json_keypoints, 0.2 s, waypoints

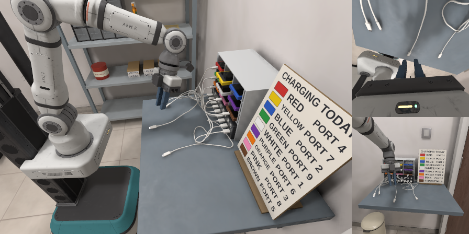R 486 -21 104, -28 -20 -94, 58 -81 0, 19. Camera 559 -555 508, -3 75 -66, 100 0 -5
{"arm": {"points": [518.7, 3.2, 216.4, 474.3, -5.2, 103.5, 497.0, -36.8, 103.7]}}

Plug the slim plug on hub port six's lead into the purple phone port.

{"arm": {"points": [503.5, -24.7, 185.7, 457.6, -17.0, 73.4, 467.8, -54.5, 73.4]}}
